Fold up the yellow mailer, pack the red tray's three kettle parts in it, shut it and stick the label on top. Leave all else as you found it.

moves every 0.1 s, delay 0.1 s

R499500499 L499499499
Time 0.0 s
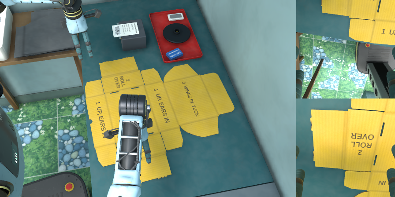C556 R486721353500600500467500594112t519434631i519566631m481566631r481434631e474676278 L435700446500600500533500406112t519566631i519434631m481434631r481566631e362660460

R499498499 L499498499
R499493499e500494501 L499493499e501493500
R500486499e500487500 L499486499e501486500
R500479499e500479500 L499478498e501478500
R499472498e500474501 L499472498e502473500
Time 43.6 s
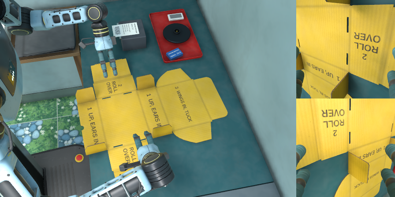C556 R494725350485583553478445580099t518443631i519557631m481557631r481442631e434688289 L458729435512586451478550584112t519566631i519434631m481434631r481567631e377695468

R510496534478500493500 L506504452524500506500
R512499535479500493500 L506509453523500506500
R515503536479500493500 L505521457523500506500
R516506537479500493500 L504533461522500505500
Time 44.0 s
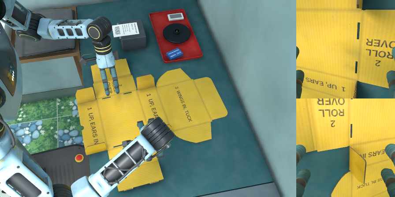C556 R498724360491594532475467591099t518443631i519557631m481557631r481443631e444687299 L460731420506597475475525593112t519566631i519434631m481434631r481566631e389697461

R518509538478500493500 L502543467519500504500
R518511538479500493500 L500549473517500504500
R515518531482500494500 L499542482
R510526523487500495500 L498532490506500501500
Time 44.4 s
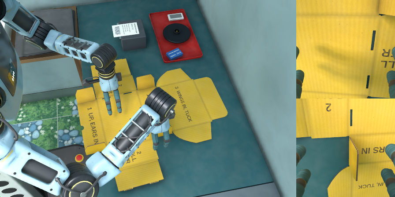C556 R504728372497600509474491596099t518443631i519557631m481557631r481443631e453684314 L460745410500600496474503597112t519566631i519434631m481434631r481566631e396698452

R505532513 L498523496
R502533506 L498518499
R500525501499500499500 L498512500
L498510500500500500500
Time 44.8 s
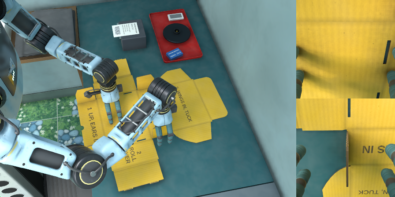C556 R506737376500600500474500597099t518443631i519557631m481557631r481443631e454684320 L460751409500600500474500597112t519567631i519434631m481434631r481567631e396698451

R500507500
Lr500498501
hold
Lt499498501
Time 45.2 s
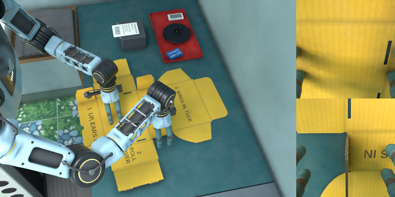C556 R506740376500600500474500597099t518443631i519557631m481557631r481443631e454684321 L460751409500600500474500597112t519567631i519434631m481434631r481567630e397698451

Lt499497501
Lm500500501r500497502
R501500500 Li500500501
Lt500497501
Lt500497501i500501501r500496501
Lt500497501
hold
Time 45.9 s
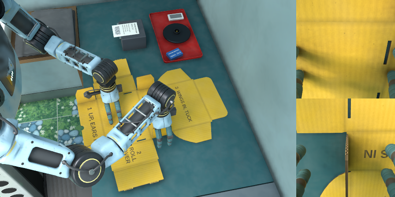C556 R506740376500600500474500597099t518443631i519557631m481557631r481443631e454684321 L460751409501600500474500597112t519567631i519433631m481433631r481567631e396698451

Lt500497501m500501500
hold
Lt500496501r500496502
Rm500492501r500509501
Rm500487502r500513502 Li500502500
Rm500487502r500513502 Lt499496502
Rm500487501r500513501 Lm500502500
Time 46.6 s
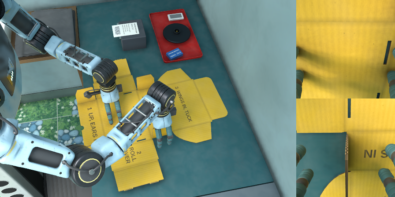C556 R506740376500600500474500597099t518443631i519557631m481549632r481451632e454684321 L460751409501600500474500597112t519566630i519433631m481433631r481567631e396698451

Rm500487500r500513500 Lr500495502
Rm500487500r500513500 Lt500496502i500502501
Rm500487499r500513499
Rm500487498r500513498 Lm500502501
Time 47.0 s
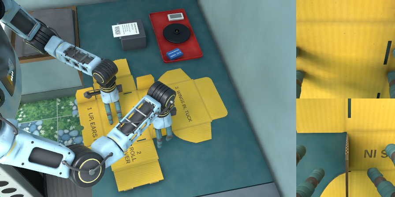C556 R506740376500600500474500597099t518443631i519557631m481535633r481466633e454684321 L460751409500600500474500597112t518567631i519433630m481434630r481567631e397698451

Rm500487498r500513498 Lt500495502r500494502
Rm500487497r500513497
Rm500487497r500513497 Li500503502m500502502
Rm500488496r500512496
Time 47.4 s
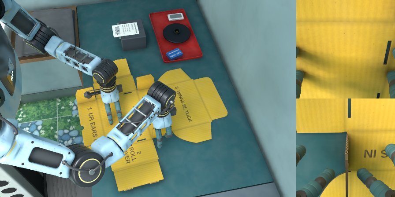C556 R506740376500600500474500597099t518443631i519557631m481520630r481481630e454684321 L460751409500600500474500597112t519567631i519433630m481433630r481567631e397698451

Rm500488495r500512495
Rm500488495r500512495
Rm500489494r500511494 Lm500503501
Rm500489494r500511494
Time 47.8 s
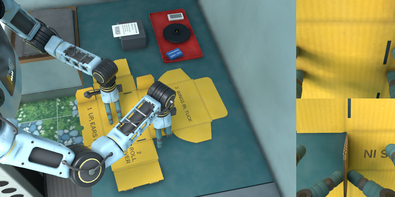C556 R506740376500600500474500597099t518443631i519557631m481508626r481493626e454684321 L460751409500600500474500597112t519566631i519433631m481433631r481566631e397698451

R497498500m500489494r500511494 Li500504501
R491494500 Lr500494503
R485490499 Lt500495502
R479489498
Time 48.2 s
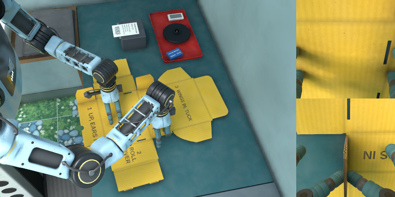C556 R504739376501600500474500597099t518443631i519557631m481507626r481493626e453685319 L460751409500600500474500597112t519566631i519434631m481434631r481567631e397698451

R474489497
R469492497 Lm500503501r500493502
R465495496
R463500496 Lt499494502i500504502
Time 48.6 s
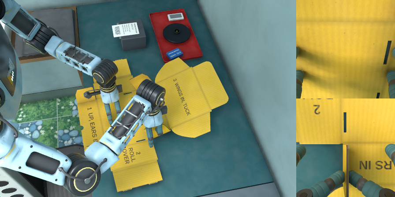C556 R496736375501600500474500597099t518443631i519557631m481507626r481493626e449687315 L460751409500600500475500597112t519566631i519434631m481434631r481566631e397698451

R464506495
R465511494
R468517493
R470522493 Lm500504502
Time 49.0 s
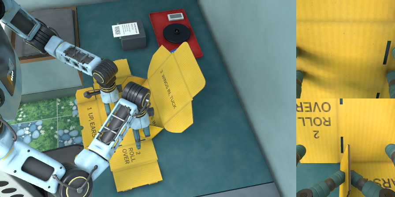C556 R486738373501600500474500597099t518443631i519557631m481508626r481493626e444691310 L460751409500600500475500597112t518566631i519433631m481433631r481566631e397698451

R475526495
R481528499 Lt500495502i500505502
R487528503 Lm500505502
R493527505
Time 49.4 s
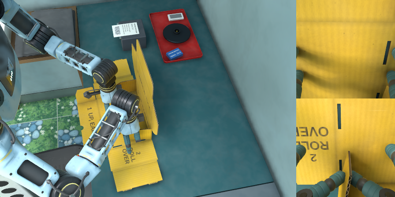C556 R479745373502600500474500597099t518443631i519557631m481507625r481493625e440693307 L460751409500600500475500597112t518566631i519433631m481433631r481566631e397698451

R494526505
R496525504m500492496r500512494
R497521503m500492497 Lr500493503
Li500506503m500505502
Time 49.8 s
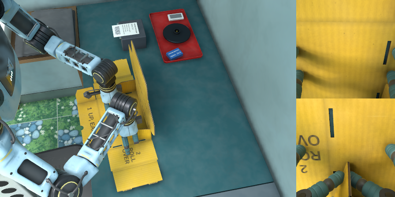C556 R478751374502600500474500597099t518443631i519557631m481506624r481492625e438694309 L460751409501600500475500597112t518566631i519433631m481433631r481566631e397698451

hold
Lt501495502i500506502
hold
hold
L495491506500500501500t500487500i500513500m500512500r500487500
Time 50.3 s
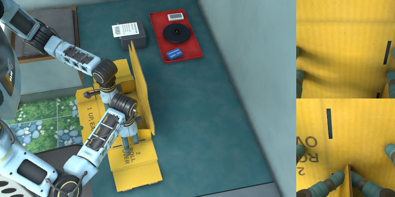C556 R478751374501600501474500597099t519442631i519557631m481507625r481492625e438694309 L460751409501600500475500597112t519566631i519434631m481434631r481566631e397698451

L489475514500501501500m500513500
L481467528t500489500i500512500
L474468539t500490499i500510499m500510499r500490499
L463478535t500496500i500504500m500504500r500496500
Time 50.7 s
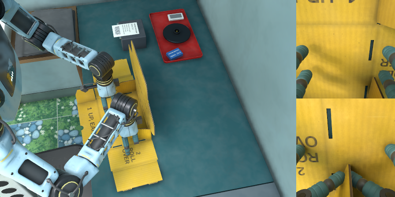C556 R478751374501600501474500597099t519442630i519557631m481507625r481493625e438694309 L456743415500600500475500597088t519552631i519448631m481447631r481552631e392698457

L455487523t500496500i500504500m500504500r500496500e459497524
L448493506r500499500
L446497495t500489500i500516500m500515500r500485500
L445499489t500498500i500503500m500503500r500497500
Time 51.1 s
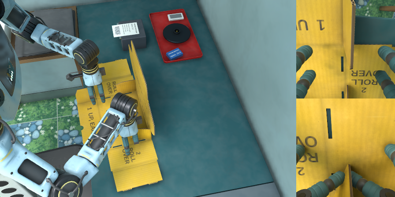C556 R478751374501600501474499597099t519442630i519557631m481507625r481493625e438694309 L441740420501600500476500597076t519546631i519454631m481453631r481547632e380697464

L448500488t500492500i500512500m500512500r500488500
L461500490t500504500i500495500m500496500r500504500
hold
Lr500506499
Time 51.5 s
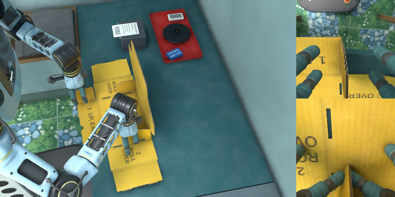C556 R478751374501600501474499597099t519442630i519557631m481507625r481493625e438694309 L427740417501600500475500597072t519544631i519457632m481457632r481543632e370696466

hold
hold
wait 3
L502501501
L502502501
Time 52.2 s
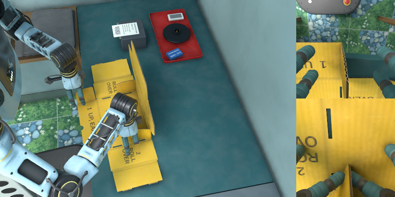C556 R478751374501600501474499597099t519442630i519557631m481507625r481493625e438694309 L427740417500600500476500597076t519546631i519454632m481454632r481546631e370696466

hold
hold
hold
Lm500507500r500492501
Lm500513500r500487500
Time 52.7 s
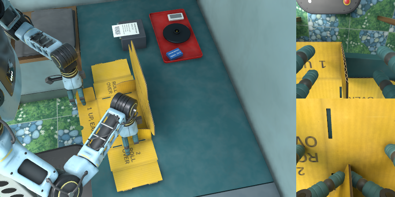C556 R478751374501600501474499597099t519442630i519557631m481507625r481493625e438694309 L427740417500600500476500597076t519546631i519454632m481455632r481545631e370696466

Lm500513500r500487500
Lm500513499r500487499
Lm500513499r500487499
Lm500513498r500487498
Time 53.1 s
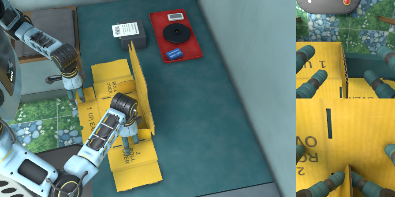C556 R478751374501600501474499597099t519442630i519557631m481507625r481493625e438694309 L427740417500600500476500597076t519546631i519454632m481471631r481529631e370696466

Lm500513498r500487498
Lm500512497r500488497
Lm500512496r500488496
Lm500512496r500488496
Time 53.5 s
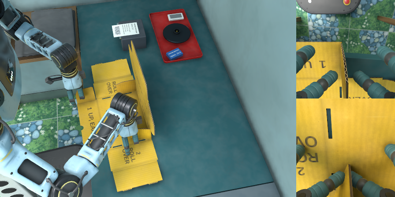C556 R478751374501600501474499597099t519442630i519557631m481507625r481493625e438694309 L427740417500600500476500597076t519546631i519454632m481485628r481515628e370696466

Lm500512495r500489495
Lm500511495r500490496
Lm500511494r500490495
Lm500511494r500489494
L502499501
L506496501
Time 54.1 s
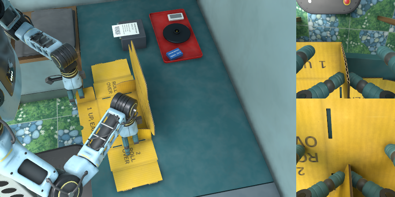C556 R478751374501600501474499597099t519442630i519557631m481507625r481493625e438694309 L427740417500600500476500597076t519546631i519454632m481493625r481507625e370696466

L512492502
L518490503
L522490503
L526491504
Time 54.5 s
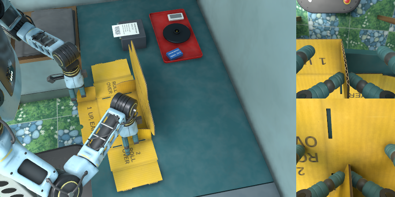C556 R478751374501600501474500597099t519442630i519557631m481507625r481493625e438694309 L430738417500600500476500597076t519546631i519454632m481493625r481507625e374696465

L530493505
L533496505
L534500505
L534505506
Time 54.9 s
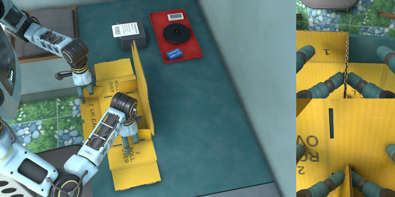C556 R478751375501600500475500597100t519442631i519559631m481507625r481493625e438694309 L439736419499600500476500597076t519546631i519454632m481493625r481507625e381697463

L533510507
L531515507
R498510499 L529520507
R498507499 L525524506
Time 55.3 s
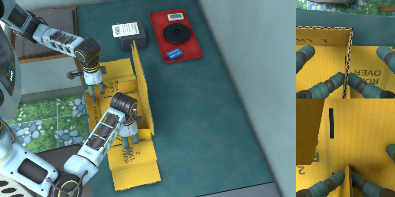C556 R478751375501600500475500597100t519443631i519559631m481507625r481493625e438694309 L448738420500600500476500597076t519546631i519454632m481493625r481507624e387697462

R498503499 L521526506
R498499499 L514521504
R498496499
hold
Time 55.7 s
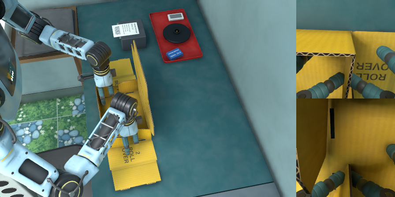C556 R478750374501600500475500597099t519443631i519558631m481507625r481492625e438694309 L455745422499600500476500597076t519546631i519454632m481493625r481507624e390697461

R498497500
L500505501
hold
hold
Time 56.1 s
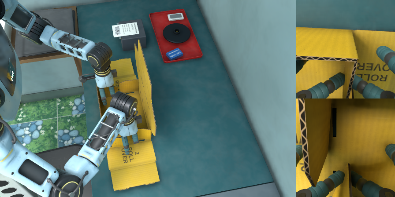C556 R478749374501600500474500597099t519443631i519558631m481507626r481492626e439694308 L455745422500600500476500597076t519546631i519454632m481494624r481507624e390697461

Rt500510500i500495500
Rt500524502i500487502
Rt500523501i500487502
Rt500522499i500487501
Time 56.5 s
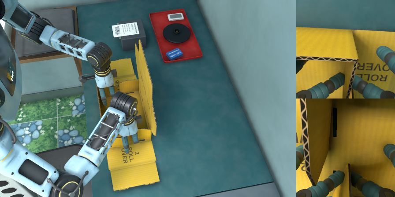C556 R478749374501600500474500597076t519458632i519551632m481507626r481492626e439694308 L455745422501600500476500597076t519546631i519454632m481494624r481507624e390697461

Rt500520498i500487501
Rt500519497i500487500
Rt500520495i500487500
Rt500521493i500487499
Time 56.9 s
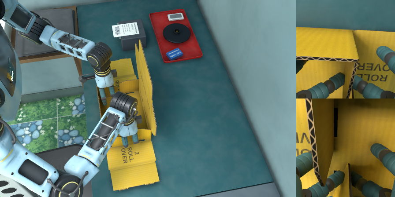C556 R478749374501600500474500597040t519479631i519536633m481507626r481492626e438694308 L455745422501600500476500597076t519546631i519454632m481494624r481507624e390697461

Rt500519492i500487498
Rt500516493i500487498
Rt500510495i500487497
Ri500488497
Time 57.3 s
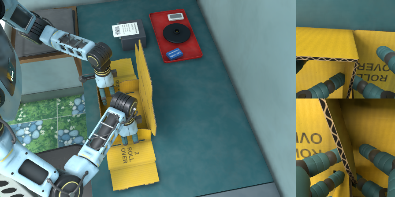C556 R478749374501600500474500597003t519501622i519521631m481507626r481492626e439694308 L455745422501600500476500597076t519546631i519454632m481494624r481507624e390697461

Ri500488496
Ri500488496
R499501501500500500500 Lt500496500i500505500m500487507r500513508
R499503501500501499500 Li500509500
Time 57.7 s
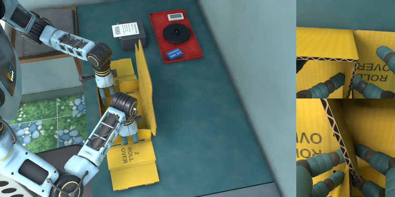C556 R478749374501600500474500597000t519502622i519517631m481507626r481492626e438694308 L455745422501600500476500597076t519546631i519454632m481494624r481508624e390697461

R498505501500502498500 L500503500t500496500i500504500r500512506
R498507500500502497500 L499499499t500496500i500504500r500506502
R497508500501502497500 L499498499t500496500i500503500
R497510500501502497500 L499498500t500496500
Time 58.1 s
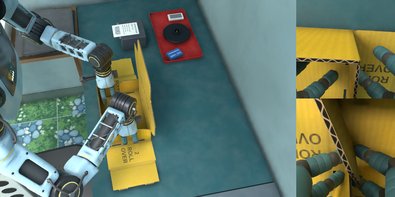C556 R478750374503600500476500597000t518502622i519517630m481507626r481492626e438694308 L455746422500600500476500597065t519541631i519460632m481482631r481520631e390697461

R497512500501503497500 L500498500t500497500m500482500r500517500
R497513500500503497500 L500498500m500482500
R497514500500503497500e491505501 L500498500
L500497500
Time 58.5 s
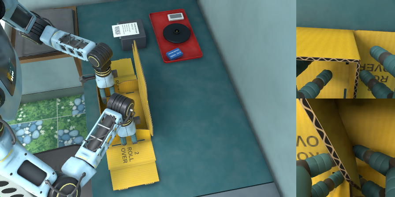C556 R477750375505600502479499598000t518501622i519515629m481507626r481492626e436694307 L455745422500600500476500597059t519537631i519462632m481468631r481533631e390697461

R497513499499501498500 L501493501
R497513499499501497500 L507476505498502499500
L512459512495504499500e508495508
R497513499499500496500 L514451524489504498500e504493515
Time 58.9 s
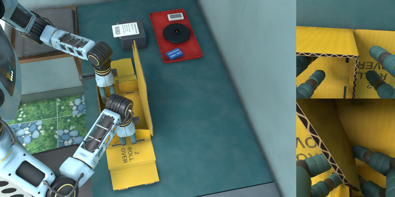C556 R477751375507600503480499598000t518500622i519515628m481507625r481492626e435695307 L456741422500600499476501597059t519537631i519462632m481464631r481536631e392696462

R497512499499500496500 L512455536485504497500
R497512499499500495500 L507470547480502496500
L502485555478502495500
R497512499499500495500 L499495559476501495500
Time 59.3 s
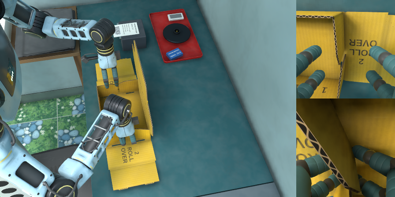C556 R477751375509600503480498598000t518500622i519515627m481507626r481492626e434695306 L460729433503598483480518596059t519537631i519462632m481463631r481537631e388693469

R497512499499500495500 L497499561476500494500
R497512498499500495500 L497502561476499494500e474491516
R497512498499500495500 L497507558476499494500
R497512498499500495500 L497520551476499494500
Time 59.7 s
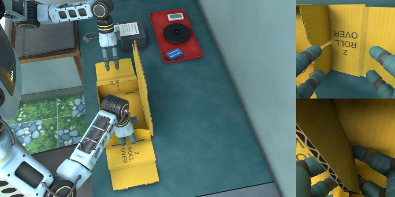C556 R477751375512599504480499598000t518500623i519514627m481507626r481492626e434695305 L459728451508590457482544588059t519537631i519462632m481463631r481537631e379690476

R497512498499500495500 L497534542477499494500
R497512498499501494500 L497542529481499495500
L498543516487500497500
R498512498499500495500 L498532506493500498500
